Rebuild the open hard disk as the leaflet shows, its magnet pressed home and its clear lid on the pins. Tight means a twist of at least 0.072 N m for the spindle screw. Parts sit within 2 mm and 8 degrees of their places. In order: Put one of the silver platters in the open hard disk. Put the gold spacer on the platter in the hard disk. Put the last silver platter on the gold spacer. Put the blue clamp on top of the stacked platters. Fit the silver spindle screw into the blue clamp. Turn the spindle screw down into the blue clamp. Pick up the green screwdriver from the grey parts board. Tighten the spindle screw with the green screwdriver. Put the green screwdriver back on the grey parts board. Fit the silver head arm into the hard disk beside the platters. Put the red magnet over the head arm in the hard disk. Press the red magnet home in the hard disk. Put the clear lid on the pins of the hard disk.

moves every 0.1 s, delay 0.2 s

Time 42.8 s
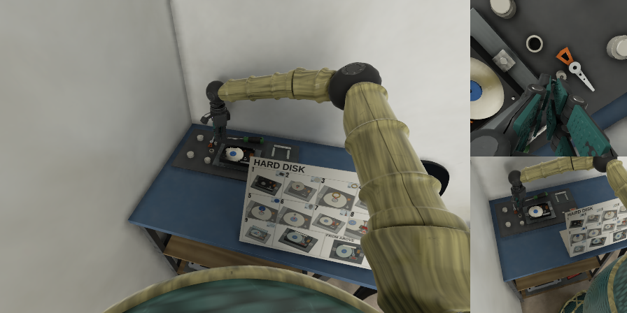C546 R486660436501600500464500593007e576563367 E492546

R514494484500468500500
R514496484499468500500
R514498484499468500500
R514500484500468500500
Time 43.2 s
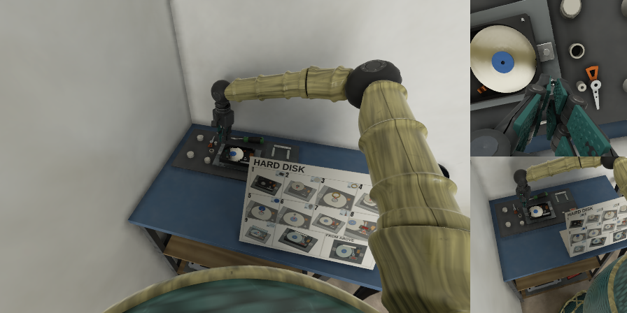C546 R492657429500600501422500563007e587561364 E492546

R514501484500468500500
R512504485500471499500
R510506487500474499500
R506508492499480500500
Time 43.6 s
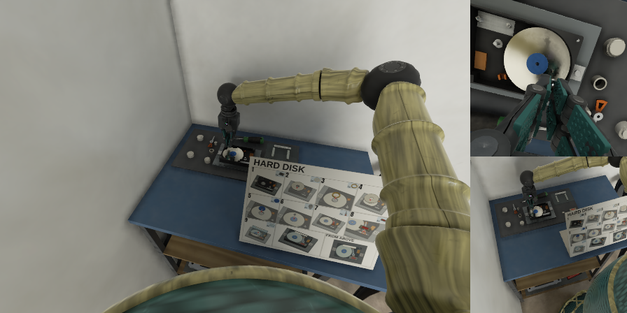C546 R498657422500600500402500520007e595561361 E492546

R503506497499487500500
R501504499500493500500
hold
hold
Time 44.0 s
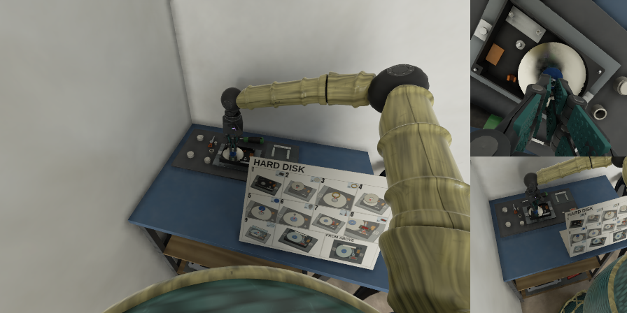C546 R500660419500600499400500495007e597563361 E492546

hold
R499501500
R498503501
R498504501500501500500
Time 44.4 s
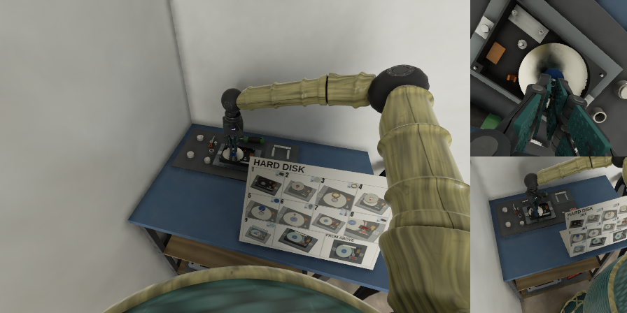C546 R500660419500600500400500493007e598563361 E492546

R499504501
R500503500
hold
R500501500
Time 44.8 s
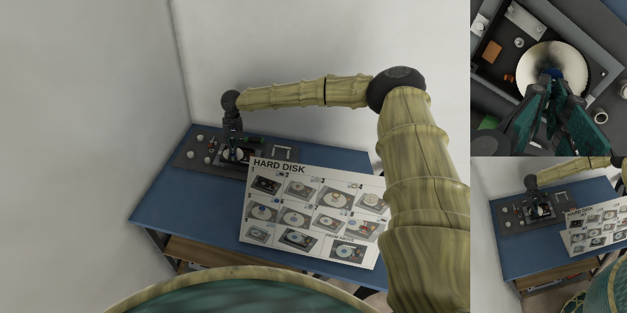C546 R500662419500600500400500494007e597564361 E492546

R500502500
R499503499
R499503499
R500502500
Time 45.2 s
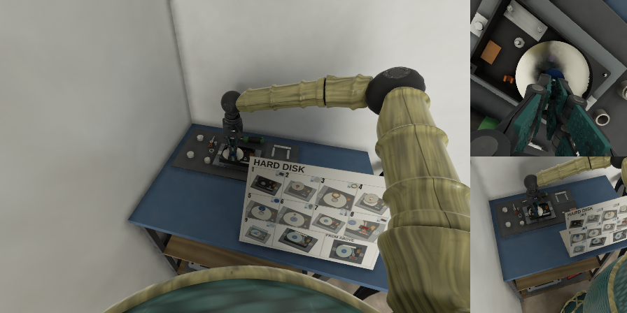C546 R500663419500600500400500494007e597564361 E492546

R500500500
hold
hold
hold
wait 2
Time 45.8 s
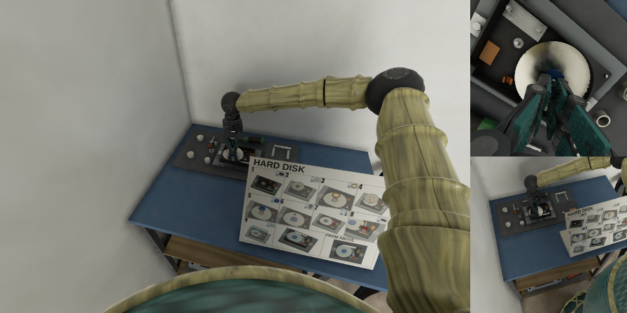C546 R500663419500600500400500494007e597564361 E492546

R503500500500522500500
R506500499500544500500
R507500498500552500500
R506500497500551500500
R505501496500551500500
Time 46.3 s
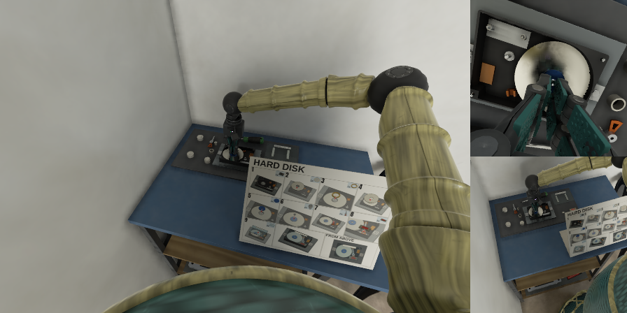C546 R502663418500600500410500543007e598563360 E492546

R504501495500551500500e491473499
R503501494500552500500e480453498
R502501494499552499500e480459498
R500501493499552499500
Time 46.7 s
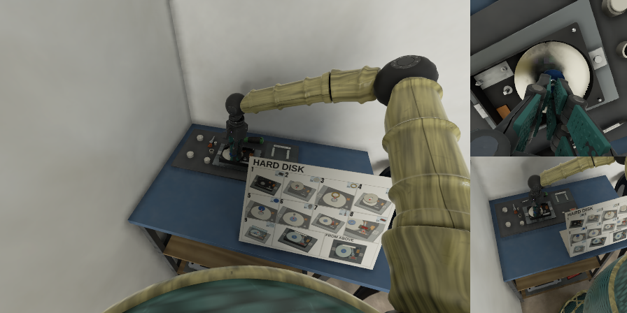C546 R504663416499600501464499593007e595551360 E492546

R499501494500551500500
R498501494500551500500
R497501494500552500500
R495501495500552500500
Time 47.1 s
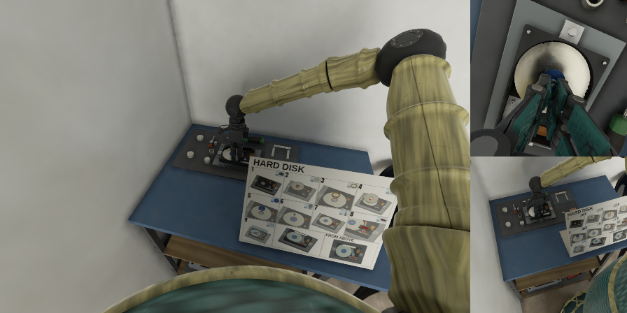C546 R504663413500600501538499592007e591543359 E492546

R494501496500551500500
R494501497500551500500
R493501499500553501500
R493501500500554501500
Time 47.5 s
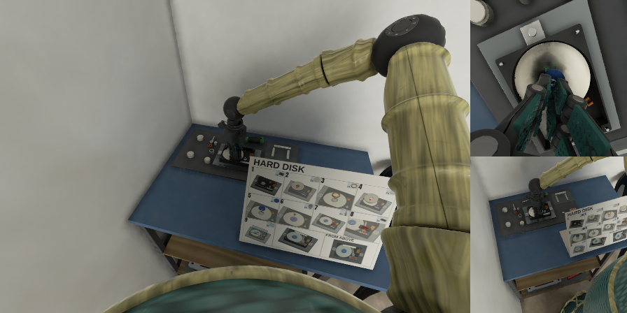C546 R502663411501600501591499541007e585537359 E492546

R493502501500554500500
R493502503500556500500
R493502504500556500500e473483498
R494502505500557500500e471483498
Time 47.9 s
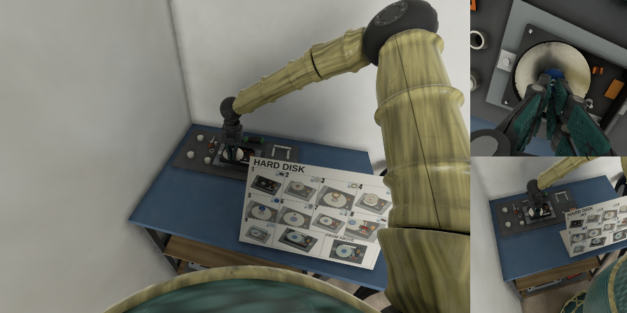C546 R499663411501600500593499462007e577531359 E492546

R496502507500556500500e471484497
R497502507500556500500e470486497
R499502506500542499500e478490497
R501502503500520499500
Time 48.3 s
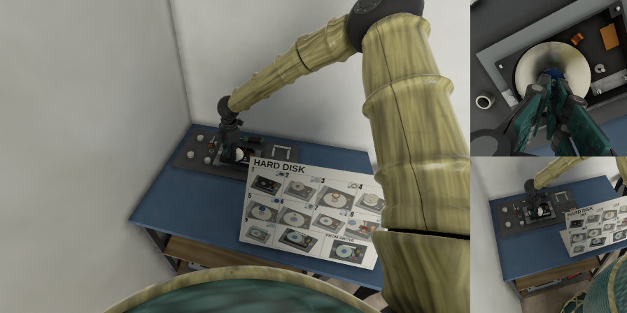C546 R496663413500600500534500406007e565524358 E492546

hold
hold
R500500500500500500500
hold
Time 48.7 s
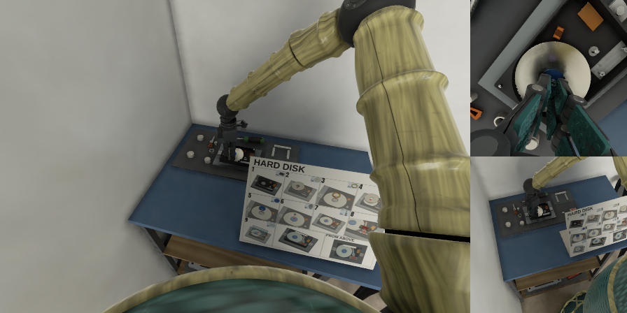C546 R496663414500600500516500401007e563523357 E492546

hold
hold
R500500500500500500500
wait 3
R500500500500500500511
hold
hold
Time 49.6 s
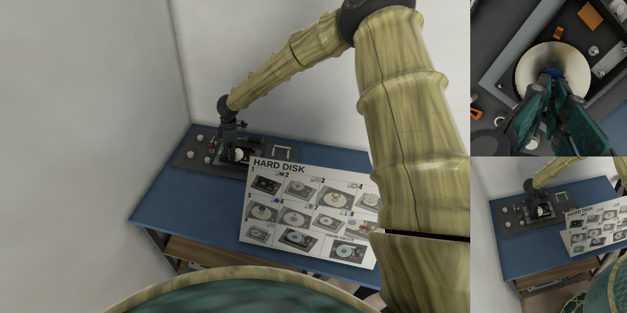C546 R496663414500600500516500401008e563523357 E492546

hold
R499499499500499500500
R502499498501482500500
R505499497501459500500
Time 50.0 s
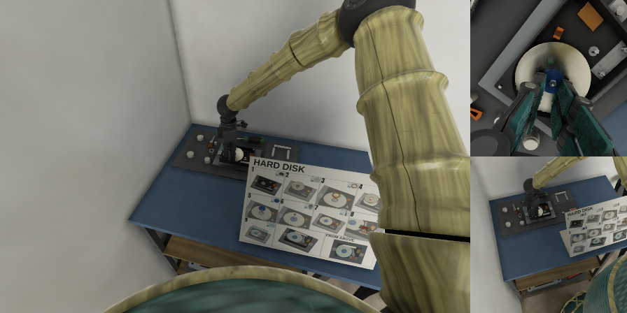C546 R496663414500600500517500401019e563523357 E492546

R507499496500446500500
R505499496500444500500
R504500496500443500500
R504500497500444500500
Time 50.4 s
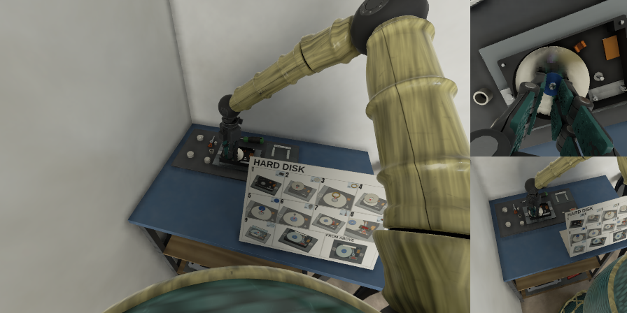C546 R498663412500600500576500436019e573529358 E492546

R506500498500445500500
R506500500500446500500e524521502
R505500501500447500500e522520501
R505501502500447501500e518518501
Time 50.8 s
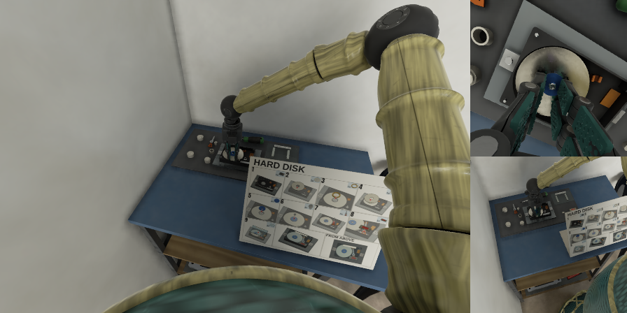C546 R500663412500600500600500502019e581534359 E492546

R504500502500448501500
R504500503500449500500
R503500504501450500500
R502500505501449500500
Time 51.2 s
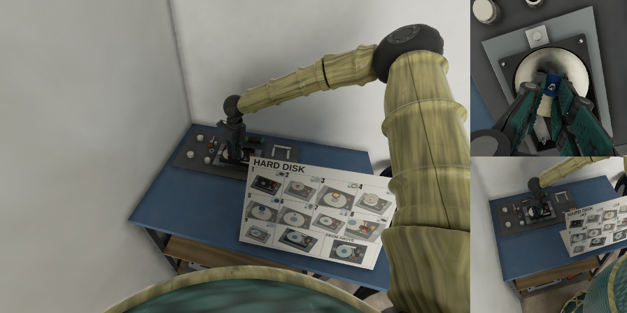C546 R503663413500600499563500578019e591544359 E492546

R501500505500448500500
R500500505500449500500
R499500505500449500500
R498500504500449500500
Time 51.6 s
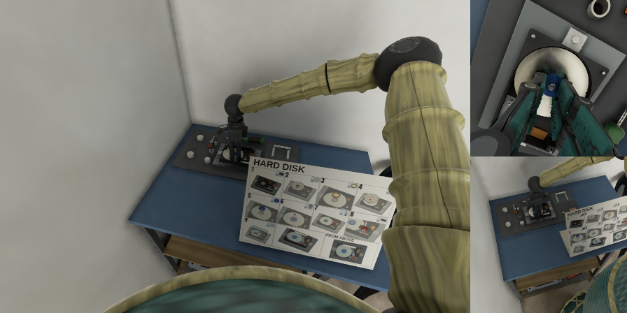C546 R503663415500600500492500600019e594549359 E492546

R497501504500449500500
R497500505501449500500
R496501504501449500500
R495500502500449500500
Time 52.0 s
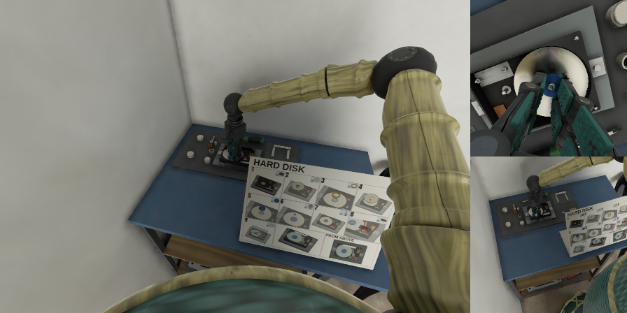C546 R503663417500600500426501567019e595554360 E492546

R495500501500452500500
R495500501500460500500
R497501500500473500481
R498500500500487500500
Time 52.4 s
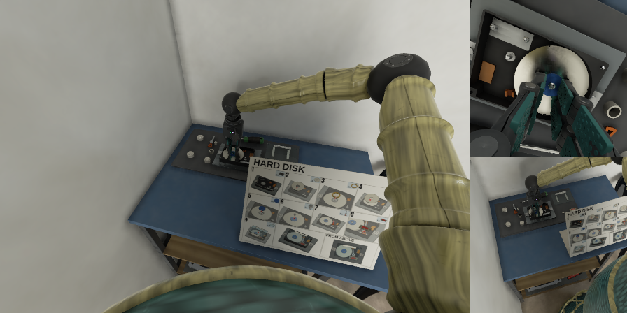C546 R501663418501600500400501504019e594557361 E492546

hold
hold
R501499500500513500500e498491499
R504499499500534500500
